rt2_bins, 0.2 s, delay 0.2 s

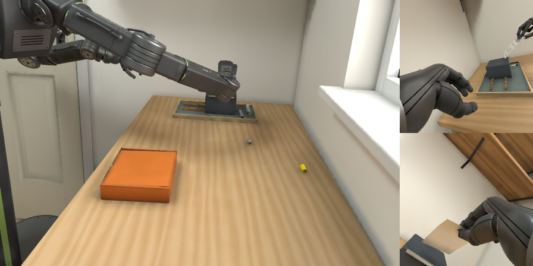R 561 -459 175, 71 49 -50, 42 28 86, 0, tips 12 34 104, 19 41 105, 4 44 104, -9 35 47, -18 35 43. L 475 -103 133, 21 -56 -80, -86 28 -42, 18, tips 12 -24 105, 20 -54 105, 5 -54 105, -8 -34 56, -18 -33 50. Base. Camera -527 -1204 443, 74 57 -35, 62 -78 5

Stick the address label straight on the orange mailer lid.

0 129 129 128 128 128 128 255 128 128 128 128 128 128 128 128 128 128 128 128 128 128 128 129 129 128 127 128 128 198 128 128 128 128 128 128 128 128 128 128 128 128 128 128 128 125 123 125
